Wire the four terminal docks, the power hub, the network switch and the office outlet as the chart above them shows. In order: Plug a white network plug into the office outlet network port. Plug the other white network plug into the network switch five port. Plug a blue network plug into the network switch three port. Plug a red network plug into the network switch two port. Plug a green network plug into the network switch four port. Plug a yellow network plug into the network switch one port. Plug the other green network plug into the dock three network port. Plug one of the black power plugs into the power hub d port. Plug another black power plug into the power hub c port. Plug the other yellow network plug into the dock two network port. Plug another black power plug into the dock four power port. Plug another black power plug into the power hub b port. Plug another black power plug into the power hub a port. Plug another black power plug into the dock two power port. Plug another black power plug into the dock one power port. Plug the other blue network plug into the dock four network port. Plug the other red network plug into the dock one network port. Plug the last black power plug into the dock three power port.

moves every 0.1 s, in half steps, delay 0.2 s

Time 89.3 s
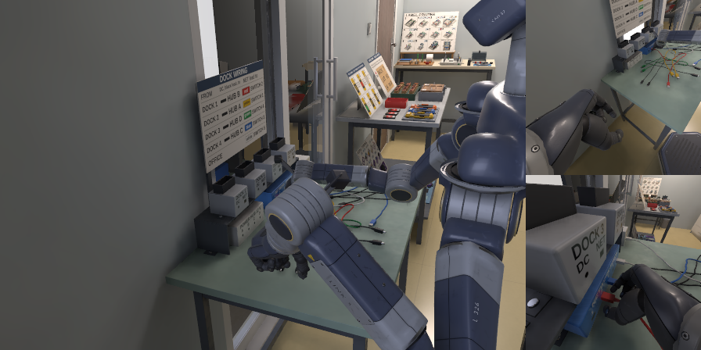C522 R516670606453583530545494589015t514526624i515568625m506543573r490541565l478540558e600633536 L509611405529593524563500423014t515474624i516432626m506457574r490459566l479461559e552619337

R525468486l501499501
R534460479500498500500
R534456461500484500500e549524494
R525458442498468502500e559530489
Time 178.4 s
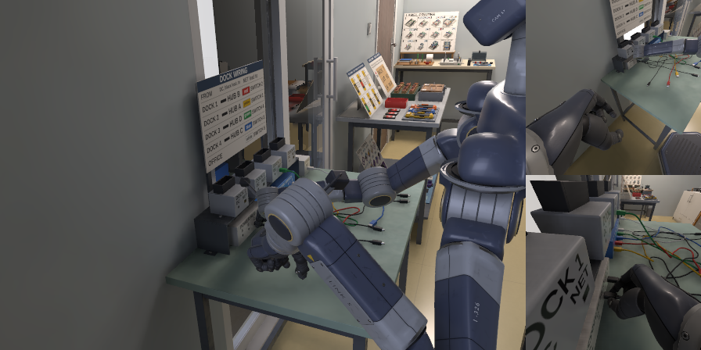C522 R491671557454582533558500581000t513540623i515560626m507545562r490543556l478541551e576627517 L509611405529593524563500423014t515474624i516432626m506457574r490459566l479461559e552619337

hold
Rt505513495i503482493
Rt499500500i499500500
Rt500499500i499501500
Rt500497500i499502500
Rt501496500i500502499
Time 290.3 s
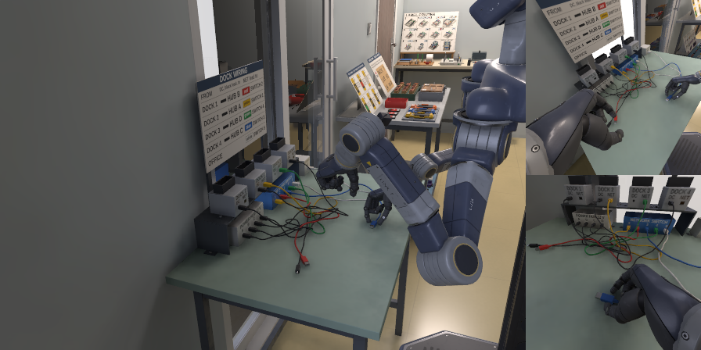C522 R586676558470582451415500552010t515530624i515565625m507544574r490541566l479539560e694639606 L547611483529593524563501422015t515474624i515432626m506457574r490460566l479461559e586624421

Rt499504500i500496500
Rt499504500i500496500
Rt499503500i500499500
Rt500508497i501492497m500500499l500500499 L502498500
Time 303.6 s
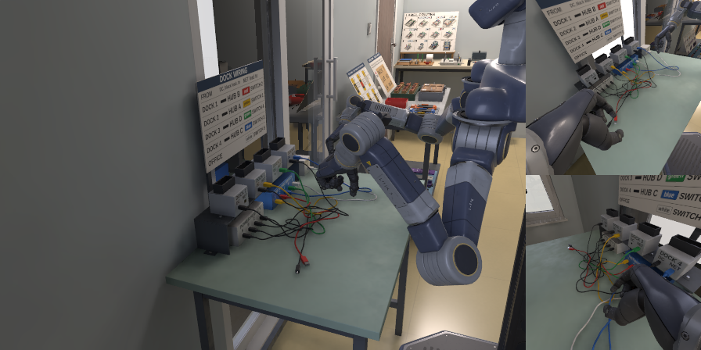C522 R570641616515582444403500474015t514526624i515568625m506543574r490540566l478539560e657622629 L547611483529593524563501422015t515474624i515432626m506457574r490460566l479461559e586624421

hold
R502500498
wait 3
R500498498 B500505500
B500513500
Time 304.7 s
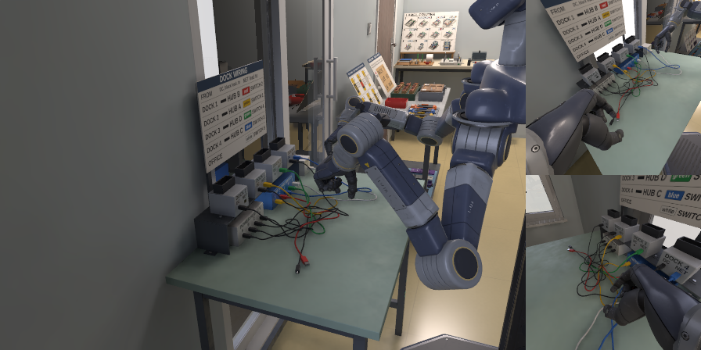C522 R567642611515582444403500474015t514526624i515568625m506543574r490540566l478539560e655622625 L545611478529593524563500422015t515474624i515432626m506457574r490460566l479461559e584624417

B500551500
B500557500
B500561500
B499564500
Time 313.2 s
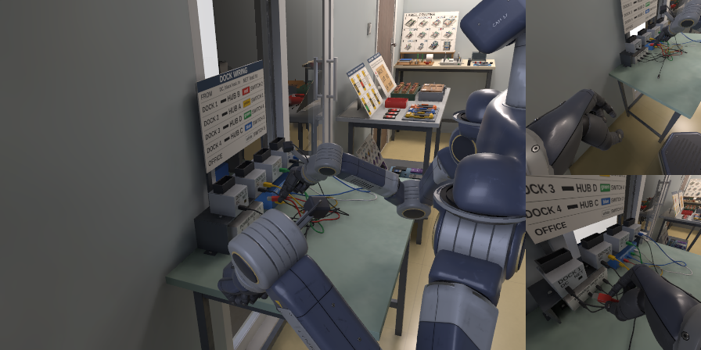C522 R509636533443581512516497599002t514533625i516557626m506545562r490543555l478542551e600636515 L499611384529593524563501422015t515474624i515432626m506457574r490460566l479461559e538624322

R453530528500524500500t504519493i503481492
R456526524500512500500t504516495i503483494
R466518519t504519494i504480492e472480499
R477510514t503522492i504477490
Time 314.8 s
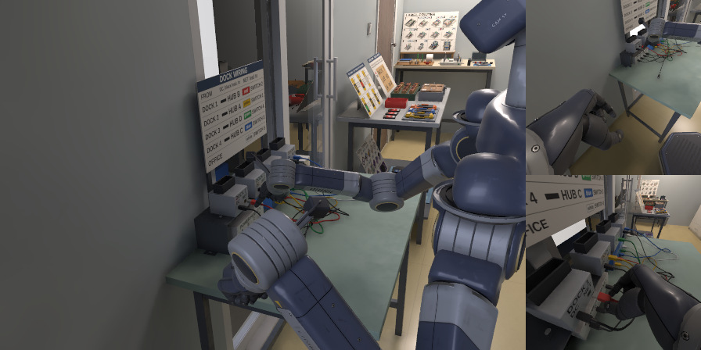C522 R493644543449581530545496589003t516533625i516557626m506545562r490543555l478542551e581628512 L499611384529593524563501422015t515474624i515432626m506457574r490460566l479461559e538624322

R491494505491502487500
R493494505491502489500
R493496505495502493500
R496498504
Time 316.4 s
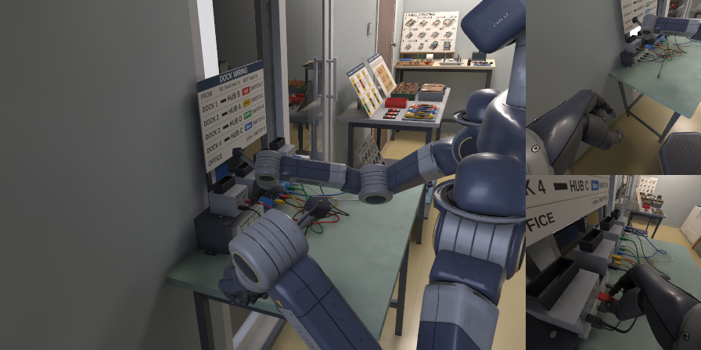C522 R489644545458587525548497588001t515535624i516558626m506545563r490543556l478542551e573622512 L499611384529593524563501422015t515474624i515432626m506457574r490460566l479461559e538624322

hold
hold
Rt508538479i511454471m500500499r500500499
hold
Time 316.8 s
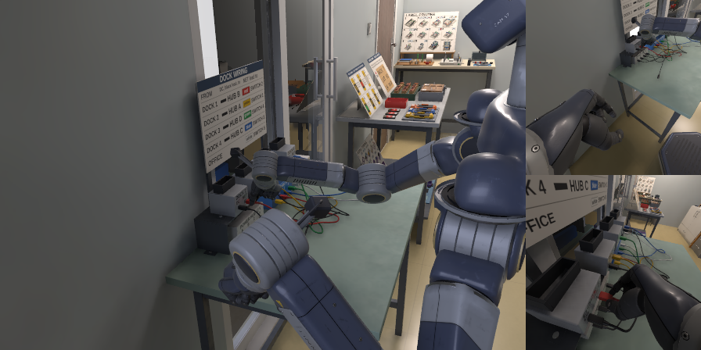C522 R489644544459587526549498587000t514537624i515560626m507545563r489543556l478542551e571621511 L499611384529593524563501422015t515474624i515432626m506457574r490460566l479461559e538624322

hold
R492500499
R490500501
R486500501500500502500
R482500502500502502500
R478500502
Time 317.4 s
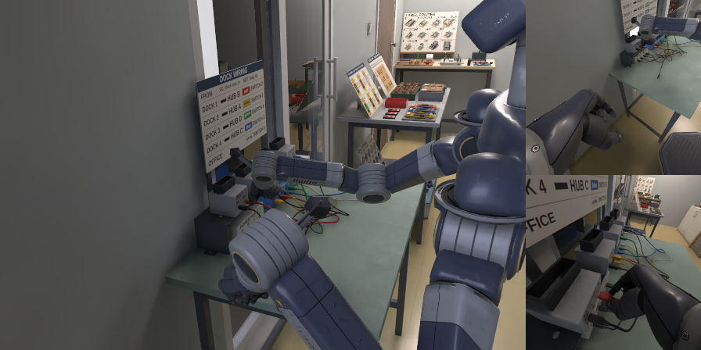C522 R488644544459587526550498587000t514537624i515560627m507545563r490543556l478542551e571620511 L499611384529593524563501422015t515474624i515432626m506457574r490460566l479461559e538624322

R476500504500500502500t509536480i511453470
R482502502500500502500
Rt508536479i510453472
hold
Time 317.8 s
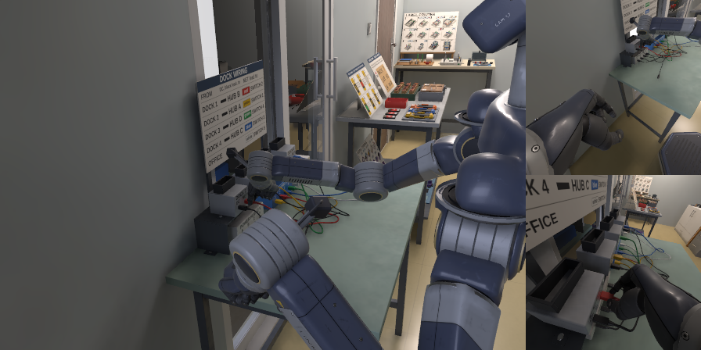C522 R486644545460588527552498585000t512539623i515562627m507545563r490543556l478542551e568618509 L499611384529593524563501422015t515474624i515432626m506457574r490460566l479461559e538624322

hold
R496500502t509532483i510454475
R502500502t509530485i509456477
R508500503t508528486i509457478
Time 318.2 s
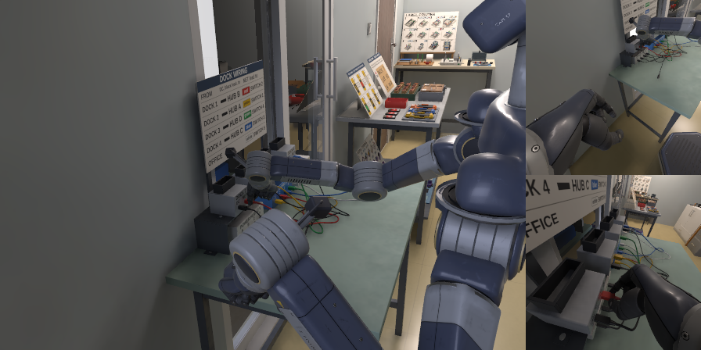C522 R486644545460588527552498585000t511541622i515563627m507545563r490543556l478542551e568618509 L499611384529593524563501422015t515474624i515432626m506457574r490460566l479461559e538624322

R510498501i508458479
R508498501t507528486i508460480
Rt506526488i507464483
Rt504518493i505472489r500501499
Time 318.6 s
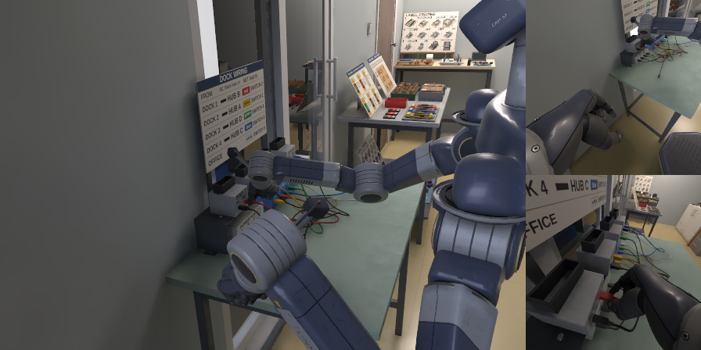C522 R487644545459587526551498586000t513538623i516561627m507545562r490543556l478542551e570620510 L498611384529593524563500422015t515474624i515432626m506457574r490460566l479461559e538624322

Rt503513496i503480493m500501499
Rt502510497i502485496
Rt501504499i501495499m500500501r500499500
Rt500501500i500501500m500499501
Rt500499499i500502499
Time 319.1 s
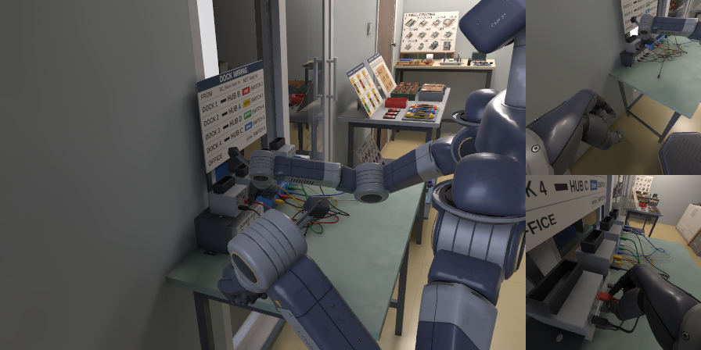C522 R487644545459587526551498586003t513535624i515560627m507546562r490544555l478542550e570620510 L499611384529593524563501422015t515474624i515432626m506457574r490460566l479461559e538624322

R504500500t500498499i500503499
Rt500497499i499504499
Rt501492500i499507499m500500502r500499502l501498504
Rt501494501i499504499m500499507r500498506l501497504
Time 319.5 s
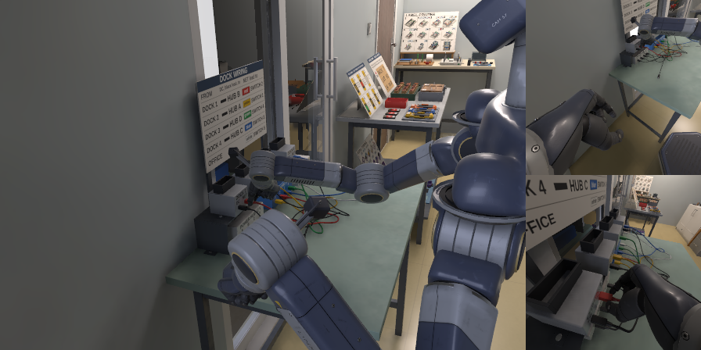C522 R487644545459587526551498586006t513533623i515563626m507545563r490543556l478542550e570620510 L499611384529593524563501422015t515474624i515432626m506457574r490460566l479461559e538624322

Rt501496501i500501500m500499505r500499505l500499504
Rt501499501m500498505l500500502
Rm500498504r500498503l500500502
Ri500498499r500498504
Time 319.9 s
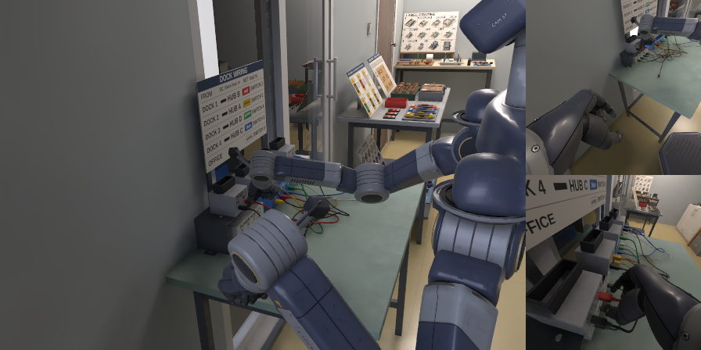C522 R488644545459587526551498586014t514527624i515568626m507543568r490541561l478540555e570620510 L499611384529593524563501422015t515474624i515432626m506457574r490460566l479461559e538624322

Rm500500502l501500502
R502498500m500501501
R502496500m500501501r500501501l500500502
R508488497m499501501r500501501l500500502
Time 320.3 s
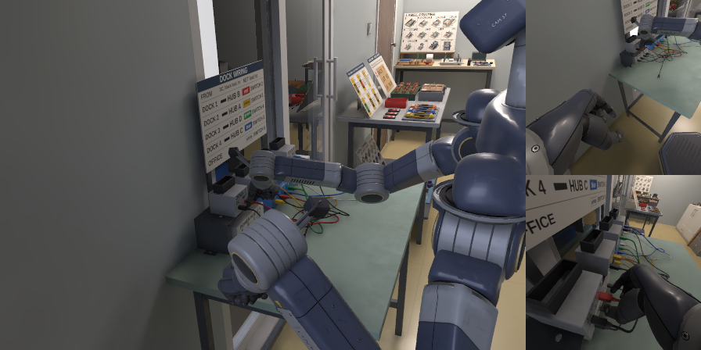C522 R487644545459587526551498586012t515527625i515566625m507542572r490539565l478540557e570620510 L499611384529593524563501422015t515474624i515432626m506457574r490460566l479461559e538624322

R519478492m499501502r500501501
R531466487e513500515
R542458480500498500500l501499501
R563462468500488500500m500501501
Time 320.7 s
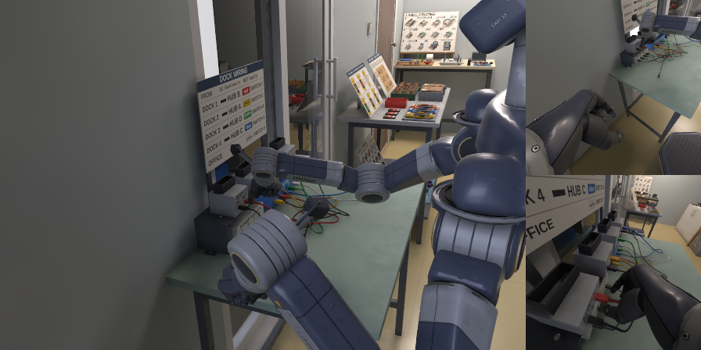C522 R490641544459587526551498586013t515527625i515566625m506543573r490540566l478540559e571620511 L499611384529593524563501422015t515474624i515432626m506457574r490460566l479461559e538624322

R585474453500474502500
R599488445500462502500e595558517
R604502439500452502500e612562508
R592510440500444502500e617562493
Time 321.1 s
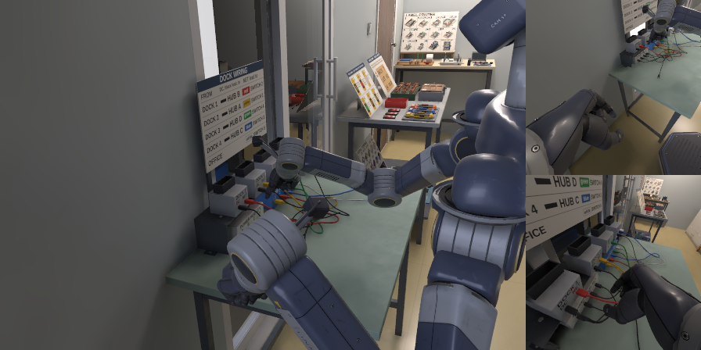C522 R505633535454587521539498592013t515527625i515566625m506543574r490540566l479539560e581626515 L499611384529593524563501422015t515474624i515432626m506457574r490460566l479461559e538624322

R577510447500440502500e614556478
R560506453498440502500e605544471
R546504460498440502500e593534466
R533502467498440504500e579526467
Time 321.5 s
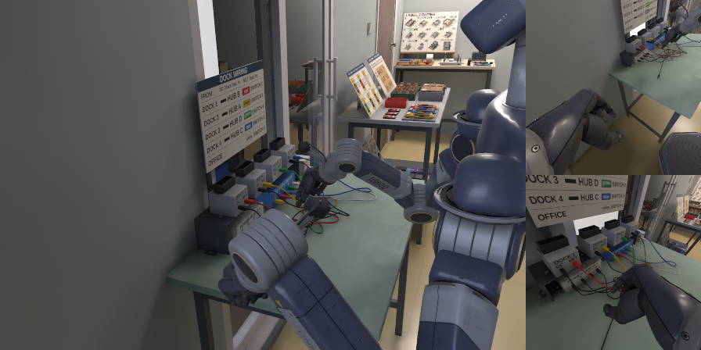C522 R523635522449586500498498600013t515527625i515566625m506543574r490540566l479539560e606639514 L499611384529593524563501422015t515474624i515432626m506457574r490460566l479461559e538624322

R525500470498440504500e567518472
R518502474498440504500e554508479
R514506475498440504500e545500488
R508516479498440502500
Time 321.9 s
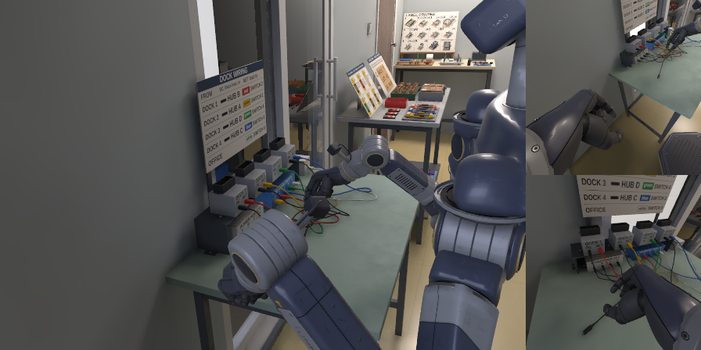C522 R530636514452585476454499589013t515527625i515566625m506543574r490540566l479539560e624645507 L499611384529593524563501422015t515474624i515432626m506457574r490460566l479461559e538624322

R502526482498438502500
R489542487496438502500
R479558490496440502500
R468578493498444502500
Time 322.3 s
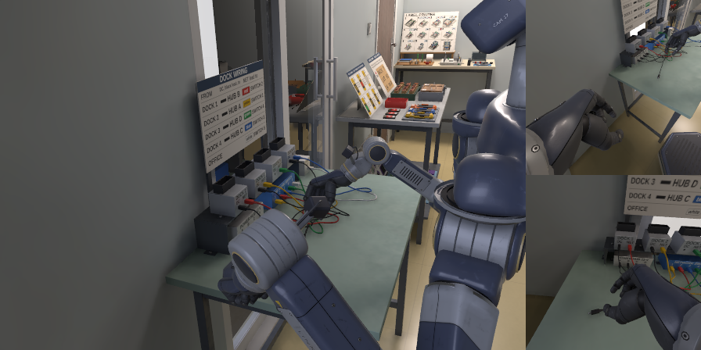C522 R531640508467583456419499558013t515527625i515566625m506543574r490540566l479539560e632645506 L499611384529593524563501422015t515474624i515432626m506457574r490460566l479461559e538624322

R462594497498450502500
R468592493498462500500
R479580490500474500500e477498508
R491560489500486500500
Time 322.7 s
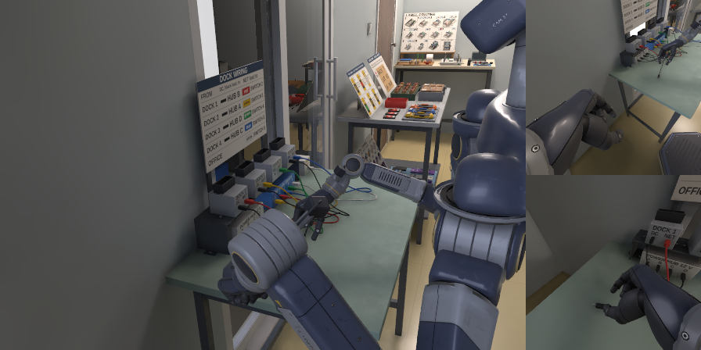C522 R524658507487582444402500522013t515527625i515566625m506543574r490540566l479539560e628643510 L499611384529593524563501422015t515474624i515432626m506457574r490460566l479461559e538624322

R499538492
R501518492
R502506498
hold
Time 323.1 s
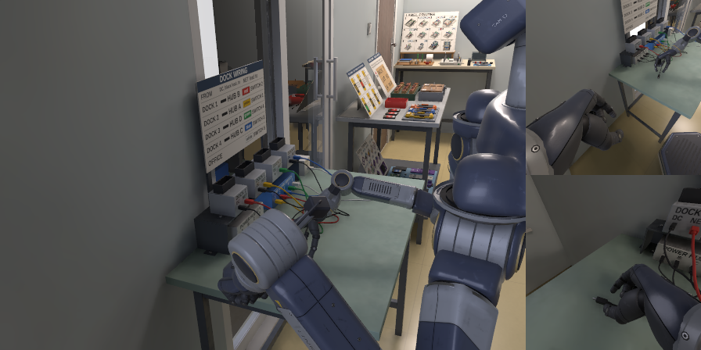C522 R522670505493582443401500513013t515527625i515566625m506543574r490540566l479539560e625643510 L499611384529593524563501422015t515474624i515432626m506457574r490460566l479461559e538624322

hold
R500510498492498501500
R501522494484494503500t500505500i500497501
R501528486486494501500t500506500
R500528482t500506500i500495500
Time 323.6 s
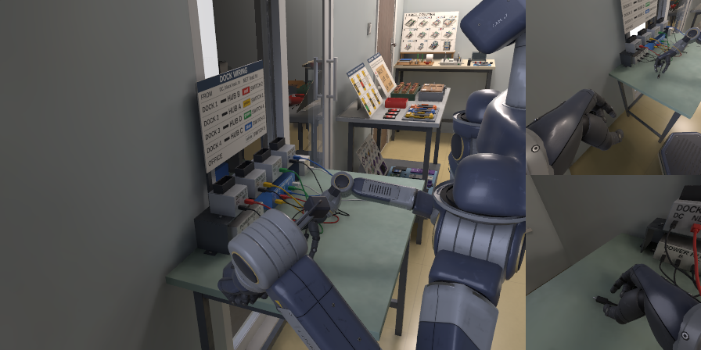C522 R522671504492580441401500513013t515527625i515566625m506543574r490540566l479539560e625644509 L499611384529593524563501422015t515474624i515432626m506457574r490460566l479461559e538624322

R499518486498500502500t500505500i501493500
Rt500505500i501493500
Rt499505500i501494500
Rt499502499i500497499
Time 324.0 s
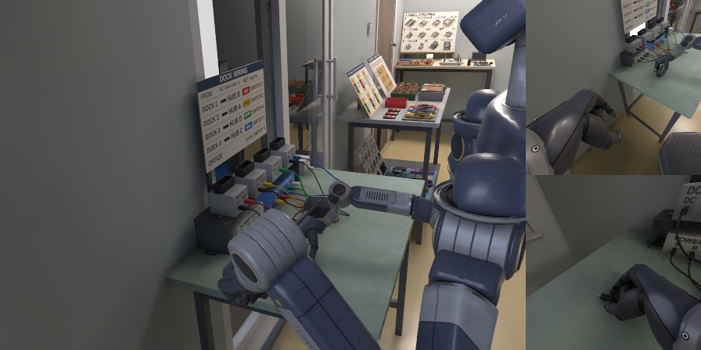C522 R522676501493576435401500510004t516534625i515561626m506544574r490540566l479539560e624645507 L499611384529593524563501422015t515474624i515432626m506457574r490460566l479461559e538624322

R502504498t500512496i502487495m500500498r500500499l500501499
Rt501522491i504478490m500500497r500500497l500500497
Rt502529487i506472487m500500497l501500497
Ri505473487m500500497r500500497l501500497
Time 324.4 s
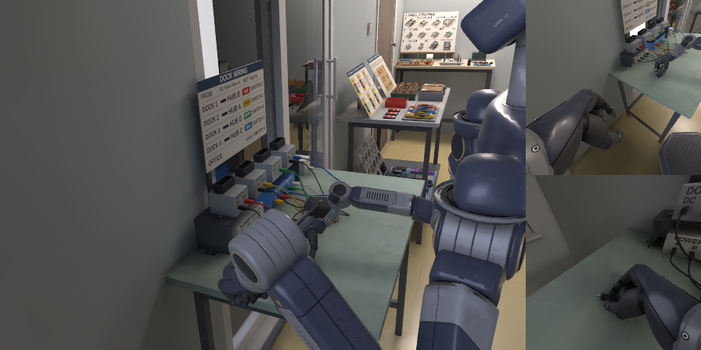C522 R522676501493576435401500510001t517535625i516558626m506544574r490540566l479539560e624645507 L499611384529593524563501422015t515474624i515432626m506457574r490460566l479461559e538624322

Rt501528487m500500497r500500497l501501497
Rm500500497r500500497
Rm500500497r500500497l500500498
Rt501527488m500500497r500500497l500500498
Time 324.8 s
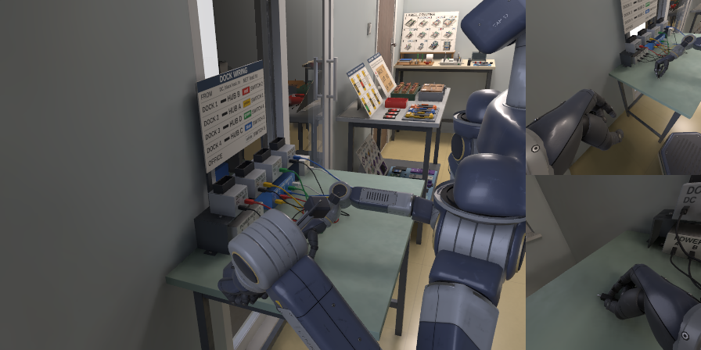C522 R522676501493576435401500510000t517536624i516557626m506544570r490540562l479539556e624646507 L499611384529593524563501422015t515474624i515432626m506457574r490460566l479461559e538624322

R502500500
R502488500m500500497r500501498l500501498
R502472502500502500500
R507450513500508500500t501520492i503479491m500500497r500501498
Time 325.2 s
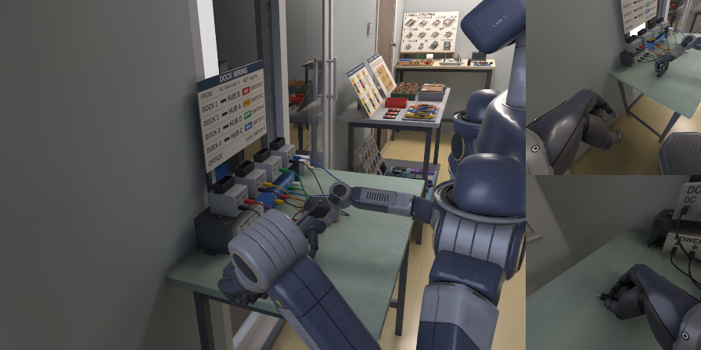C522 R522676501493576435401500510000t517536624i517557626m506544566r490540558l479540553e624646506 L499611384529593524563501422015t515474624i515432626m506457574r490460566l479461559e538624322

R512434525502516500500t501512496i502487495m500501498l500501499e517488514
R516420540502528500500r499501499e525488514
R521412552502538498500
R524414566502544498500t503514495i501485494r500502499
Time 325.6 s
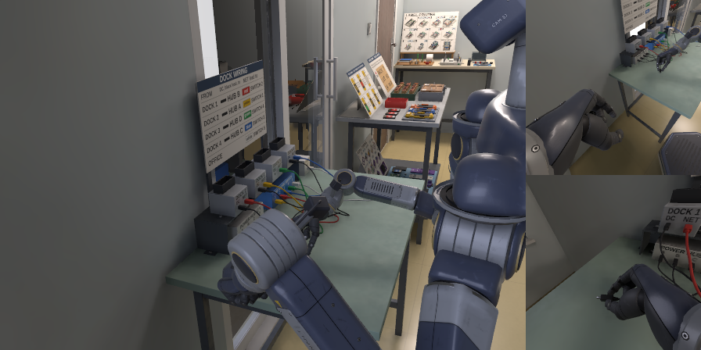C522 R523664505487576437402500519000t515536624i518557626m506545563r490541557l478541551e626644508 L499611384529593524563501422015t515474624i515432626m506457574r490460566l479461559e538624322

R523424574502548500500t503517494i502482493
R519440578500552500500t503520492i502480491
R515456582502554498500t503523491i503477490
R513470583502554496500t503520492i504480492e505492509
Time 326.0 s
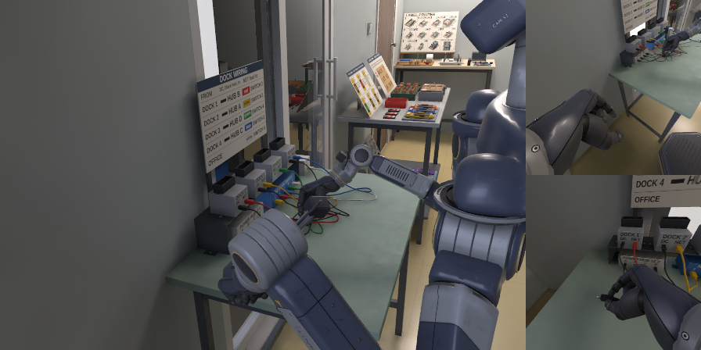C522 R527646521467578446415500552000t516536624i517557626m506545563r490543556l478542551e632643510 L499611384529593524563501422015t515474624i515432626m506457574r490460566l479461559e538624322

R511482583502556498500t503517494i503483494e501492508
R506490585502556498500t503515495i502485494
R504496585502554498500t503514495i501485494
R502500585500554496500t503517494i502482493r499500500
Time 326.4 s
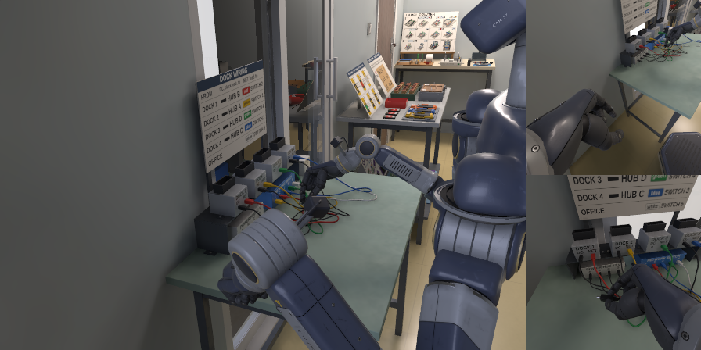C522 R529641540449579465444500583000t516536624i517558626m506545563r490543556l478542551e633641511 L499611384529593524563501422015t515474624i515432626m506457574r490460566l479461559e538624322

R502502585500556496500t503520492i502480491
R498502586502556496500t503523491i503477490e466486525
R496502586502554496500t503525489i505475488e459478532
R492502588500554498500t503528488i506473487e451474534
